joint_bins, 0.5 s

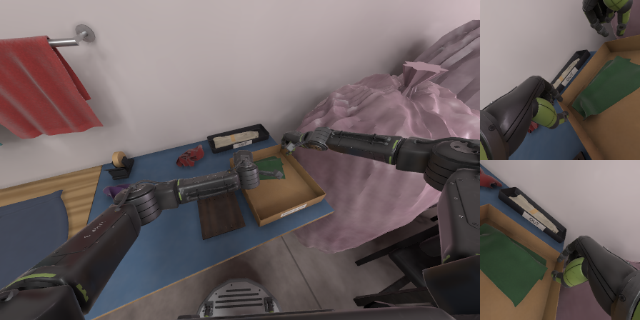R joints 89 45 -113 80 58 -23 43, 646 -247 913, 21 4 -98, 93 31 21, 11, tips 15 29 124, 15 65 125, 7 44 74, -10 40 66, -21 39 59. L joints 59 7 -83 87 2 -82 76, 563 -48 902, 36 9 -93, -93 6 -35, 13, tips 15 -27 124, 15 -67 125, 7 -44 74, -10 -40 66, -21 -39 60. Torso joints 454. Base. Head -3 46. Camera 105 -6 1423, 69 -3 -72, -5 -100 0

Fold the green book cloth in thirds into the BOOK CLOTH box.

128 128 128 128 128 128 128 28 128 128 128 128 128 128 128 128 128 128 128 128 128 128 128 124 118 117 116 104 123 138 34 128 128 128 128 128 128 128 128 128 128 128 128 128 128 128 128 128 128 128 128 128
